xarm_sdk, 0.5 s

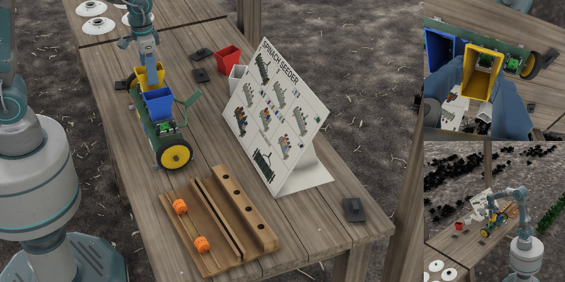R 425 -185 190, 0 0 -100, 38 93 0, 49. Base. Camera -400 -1503 1196, 48 60 -64, 75 -66 -5
arm.set_servo_cartesian([424.8, -185.0, 189.7, 179.9, 0.2, 157.9])
arm.set_gripper_position(462)
base.move(0.0, 0.0, 0.0)

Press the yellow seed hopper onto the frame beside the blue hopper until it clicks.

arm.set_servo_cartesian([424.7, -185.9, 162.7, 179.9, 0.3, 157.9])
arm.set_gripper_position(369)
base.move(0.0, 0.1, 0.0)
